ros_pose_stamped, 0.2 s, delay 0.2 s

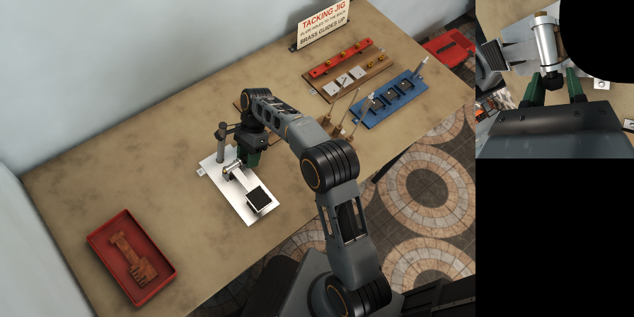R 455 -233 49, -20 48 -85, 83 -38 -41, 38. Base. Camera 295 304 1088, 16 -45 -88, -88 -47 8
pose: {position: {x: 0.4547, y: -0.2335, z: 0.0492}, orientation: {x: -0.830, y: -0.486, z: -0.037, w: 0.270}}
gripper: {position: 0.0381}
base: {forward: 0.0000, left: 0.0000, turn_left: 0.000}

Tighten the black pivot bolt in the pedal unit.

pose: {position: {x: 0.4593, y: -0.2353, z: 0.0501}, orientation: {x: -0.802, y: -0.546, z: -0.240, w: -0.038}}
gripper: {position: 0.0001}
